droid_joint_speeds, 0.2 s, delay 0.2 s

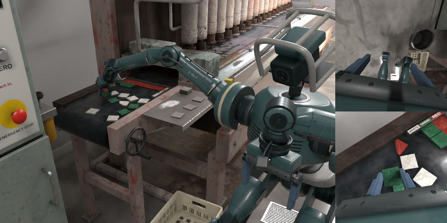R joints -18 125 -53 53 -43 42 50, 214 -883 841, -9 -61 -79, -99 14 0, 47. L joints 129 36 -100 102 -57 97 -115, 395 132 930, 0 0 -100, 0 -100 0, 110. Torso joints 154. Base. Camera 955 395 1433, -61 -66 -44, -73 68 -2

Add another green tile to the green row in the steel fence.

[1.16, 0.11, -0.84, 0.28, 0.02, -0.22, -0.92, 0.62, 0.00, 0.00, 0.00, 0.00, 0.00, 0.00, 0.00, 0.00, 0.000, 0.000, 0.000, 0.00]
